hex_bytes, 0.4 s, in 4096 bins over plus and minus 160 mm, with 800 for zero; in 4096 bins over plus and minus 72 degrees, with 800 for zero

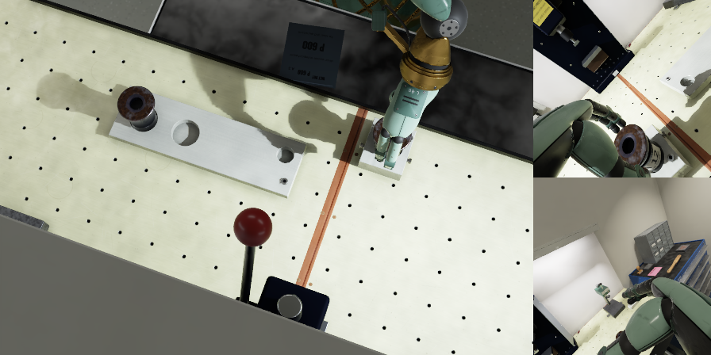R -70 742 710, 17 36 -92, -98 9 -15, 81, tips 13 -10 103, 18 89 104, 3 90 105. L 138 1095 380, -1 100 0, 34 0 94, 59, tips 13 -3 104, 18 -75 106, 4 -75 105. Camera 1182, -3 96 28, 100 3 0

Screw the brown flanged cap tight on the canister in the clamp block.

7FF8027FB8008008000008008008008008008008008008007F38047FD7FF7FA4FA468800800800800800800800800800
